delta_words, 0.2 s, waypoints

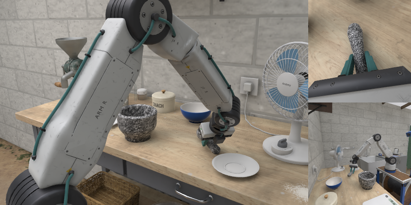R 194 477 944, -12 78 61, 98 -1 20, 30. Camera 1386, -1 31 95, 100 3 0

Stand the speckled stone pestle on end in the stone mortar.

R left 3 up 32 away 2 tipnear 4 ccw 2 tipright 3 close 30
